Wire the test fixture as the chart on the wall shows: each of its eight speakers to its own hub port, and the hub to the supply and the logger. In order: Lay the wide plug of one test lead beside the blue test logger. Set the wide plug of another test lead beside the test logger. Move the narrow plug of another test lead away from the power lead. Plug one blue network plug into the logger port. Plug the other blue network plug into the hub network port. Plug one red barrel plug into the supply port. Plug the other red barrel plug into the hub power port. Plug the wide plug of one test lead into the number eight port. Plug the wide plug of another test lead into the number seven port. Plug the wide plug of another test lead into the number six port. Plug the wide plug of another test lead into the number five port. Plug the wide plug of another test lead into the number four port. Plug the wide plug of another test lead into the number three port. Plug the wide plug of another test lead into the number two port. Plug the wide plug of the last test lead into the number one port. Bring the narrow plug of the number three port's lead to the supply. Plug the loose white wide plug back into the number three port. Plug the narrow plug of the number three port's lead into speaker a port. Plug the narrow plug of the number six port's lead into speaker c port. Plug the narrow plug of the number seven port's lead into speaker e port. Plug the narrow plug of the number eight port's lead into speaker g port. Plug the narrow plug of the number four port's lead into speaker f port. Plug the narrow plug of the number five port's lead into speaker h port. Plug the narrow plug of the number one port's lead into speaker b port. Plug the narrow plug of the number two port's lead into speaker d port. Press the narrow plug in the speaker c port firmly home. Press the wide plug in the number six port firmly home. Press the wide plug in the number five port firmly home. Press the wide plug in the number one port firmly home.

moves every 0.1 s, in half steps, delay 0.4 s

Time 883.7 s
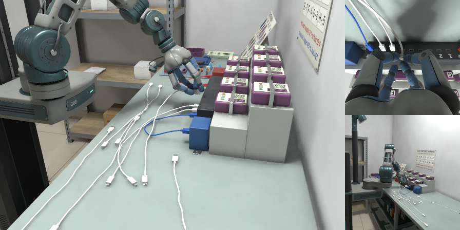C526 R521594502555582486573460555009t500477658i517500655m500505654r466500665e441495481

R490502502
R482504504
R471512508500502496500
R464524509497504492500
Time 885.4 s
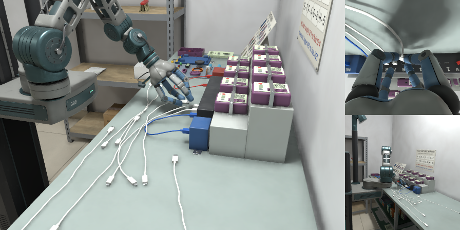C526 R511605504565573480570452553024t500477658i517500655m500520660r450500666e438501493

Rm500514502r491500498
Rm500514502r491500498
Rm500514501r491500498
Rm500514501r490500498
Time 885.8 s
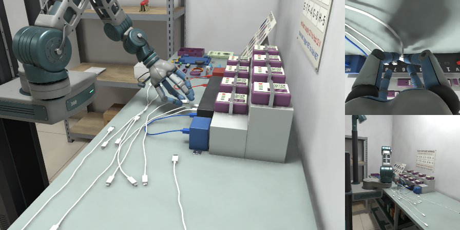C526 R511605504565573480570452553039t500477658i517500655m500535664r440500665e438501493

Rm500514500r490500497
Rm500514499r491500497
hold
Rm500505498r490500497
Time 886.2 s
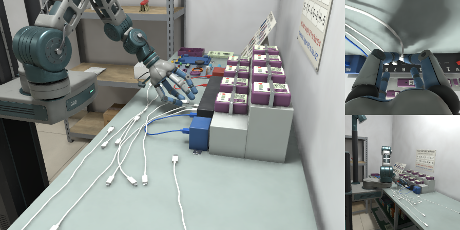C526 R511605504565573480570452553056t500477658i517500655m500551666r429500663e438501493

Rm500505498
Rm500505498
Rm500505498
Rm500505498
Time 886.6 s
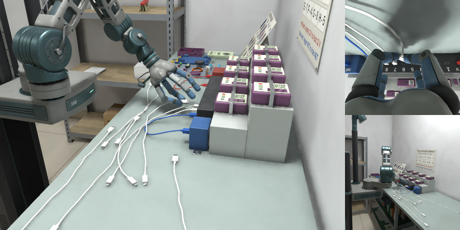C526 R511605504565573480570452553068t500477658i517500655m500564665r419500660e438501493

Rm500506497
Rm500507497
hold
hold
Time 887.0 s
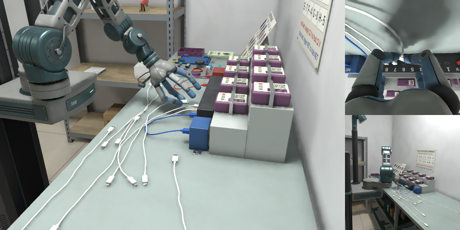C526 R511605504565573480570452553073t500477658i517500655m500569662r413500658e438501493

hold
R500496500e494502495
R500490500
R500478500
